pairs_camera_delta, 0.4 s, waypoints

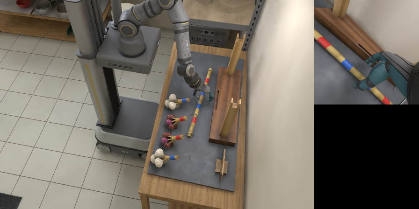R 226 -41 1441, -4 51 86, 95 28 -12, 65, tips 13 2 105, 18 81 106, 4 77 105. Base. Camera 1219, 0 -57 -82

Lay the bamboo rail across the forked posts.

position x=+1 y=+1 z=+2 rotation rx=-1.9 ry=-0.5 rz=+2.7 grip=-1 thumb thumb_x=+0 thumb_y=+0 thumb_z=+0 index index_x=+0 index_y=-2 index_z=+0 middle middle_x=+0 middle_y=+0 middle_z=+0 | base forward=+0 left=+0 turn_left=+0.0
